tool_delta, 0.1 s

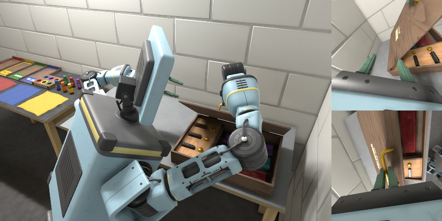R 263 572 852, 16 93 32, -43 36 -83, 9. L 48 615 1098, 93 32 -18, -36 64 -68, 60. Base. Camera 891, -2 56 83, 100 3 0

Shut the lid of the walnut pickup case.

R501518507501500499498 L500500500500500500500
